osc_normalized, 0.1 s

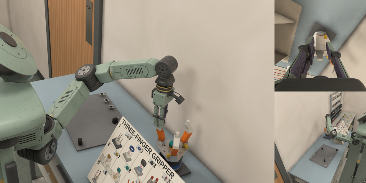R 705 -111 223, 2 -5 -100, 91 42 0, 29. Base. Camera -15 -936 1014, 49 70 -52, 84 -53 9

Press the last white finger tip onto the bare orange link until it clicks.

[-0.001, 0.003, 0.010, 0.000, 0.000, 0.000, 0.40, 0.000, 0.000, 0.000]
